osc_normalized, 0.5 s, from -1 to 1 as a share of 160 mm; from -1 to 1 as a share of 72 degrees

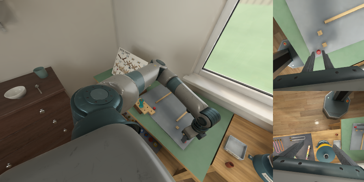R 604 -304 391, 0 0 -100, 0 100 0, 128. L 462 125 48, 0 0 -100, 100 -8 0, 32. Base. Head 62 45. Camera 94 71 691, 33 62 -71, 88 -47 0

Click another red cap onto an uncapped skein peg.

[0.000, 0.000, 0.000, 0.000, 0.000, 0.000, -1.00, -0.002, 0.000, -0.119, -0.003, -0.004, 0.000, 0.50, 0.000, 0.000, 0.000, 0.000, 0.000]
